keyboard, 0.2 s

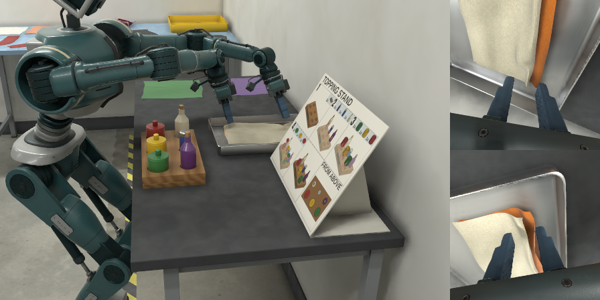R 17 594 1578, 26 97 1, -15 3 99, 30. L 212 595 1614, 36 89 -28, -5 32 95, 30. Base. Camera 1448, 0 41 91, 100 -1 0

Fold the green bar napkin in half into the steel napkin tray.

R> r20 w2 i1 z15 L> a1 r20 w2 z15
